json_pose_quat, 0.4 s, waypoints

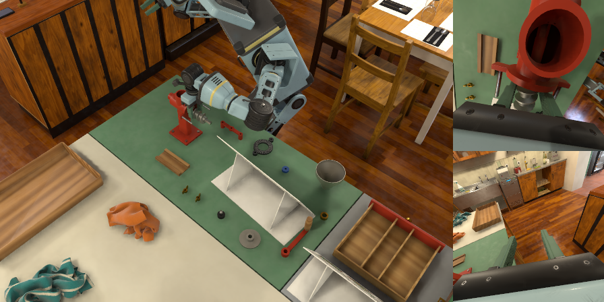R 502 -284 366, 90 16 -40, 17 -98 0, 50. L 434 293 194, 0 -1 -100, -86 -52 0, 45. Base. Camera 743 1589 1501, -21 -61 -76, -94 33 0
{"right": {"position": [0.502, -0.284, 0.366], "rotation": [0.048, -0.833, -0.073, -0.547], "gripper": 0.050}, "left": {"position": [0.434, 0.293, 0.194], "rotation": [0.002, 0.870, -0.492, 0.002], "gripper": 0.045}, "base": [0.000, 0.000, 0.000]}

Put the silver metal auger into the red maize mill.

{"left": {"position": [0.434, 0.292, 0.197], "rotation": [-0.005, 0.866, -0.500, -0.009], "gripper": 0.036}}
